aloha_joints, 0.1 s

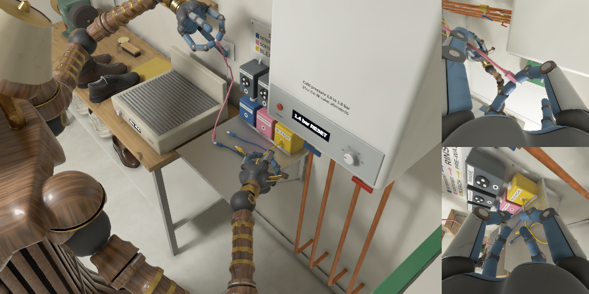R joints 62 60 -101 120 17 -27 -118, 749 -43 1002, 73 63 -25, -39 8 -92, 36, tips 0 -28 179, 27 0 179, 0 28 179, -28 0 179. L joints 65 89 -58 105 -50 60 25, 680 176 1409, 29 -88 -37, 84 4 54, 7, tips 0 12 162, 120 0 175, -3 -15 162, -120 0 175. Torso joints 308. Base. Camera 143 -917 2115, 31 64 -70, 88 -47 -4
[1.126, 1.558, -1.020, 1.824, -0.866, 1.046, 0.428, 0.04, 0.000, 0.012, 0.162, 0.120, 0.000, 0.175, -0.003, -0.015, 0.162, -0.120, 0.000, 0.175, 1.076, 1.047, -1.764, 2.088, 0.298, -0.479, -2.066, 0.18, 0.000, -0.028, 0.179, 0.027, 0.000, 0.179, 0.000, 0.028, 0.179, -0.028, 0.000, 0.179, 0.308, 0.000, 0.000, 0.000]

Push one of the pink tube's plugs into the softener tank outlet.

[1.169, 1.588, -1.059, 1.862, -0.849, 0.962, 0.627, 0.00, -0.001, -0.009, 0.142, 0.118, 0.000, 0.176, 0.002, 0.017, 0.130, -0.119, 0.000, 0.175, 1.076, 1.047, -1.764, 2.088, 0.298, -0.480, -2.066, 0.18, 0.000, -0.028, 0.179, 0.027, 0.000, 0.179, 0.000, 0.028, 0.179, -0.028, 0.000, 0.179, 0.308, 0.000, 0.000, 0.000]
